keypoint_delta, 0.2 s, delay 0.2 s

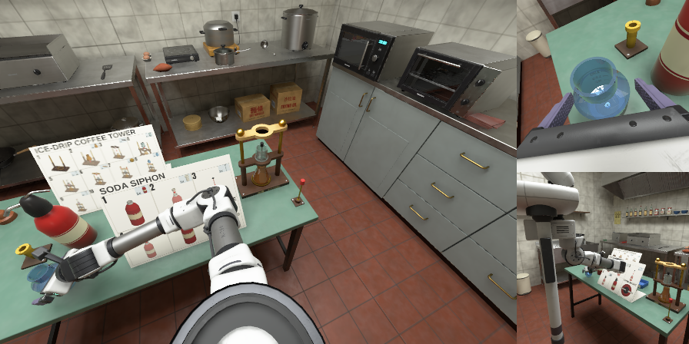R -626 654 182, -82 57 -3, -4 0 100, 110. Base. Head -7 46. Camera 1475, 0 72 70, 100 0 0

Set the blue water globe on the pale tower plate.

R492507499500500501500500501 B500500500 E499500
